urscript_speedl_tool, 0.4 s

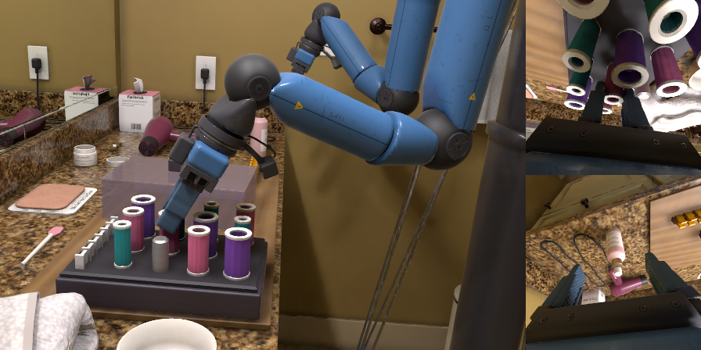R 83 203 1483, -39 92 6, -16 0 -99, 94. L -117 283 698, -48 87 -5, 9 -1 -100, 29. Base. Camera 399, 2 29 96, 100 -6 0

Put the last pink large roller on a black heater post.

speedl(in_tool([0.000, 0.000, 0.000, 0.00, 0.00, 0.00]), a=5) # right
rq_move(0) # right
speedl(in_tool([0.003, -0.001, 0.001, 0.00, 0.00, 0.00]), a=5) # left
rq_move(136) # left
set_base([0.000, 0.000, 0.000])
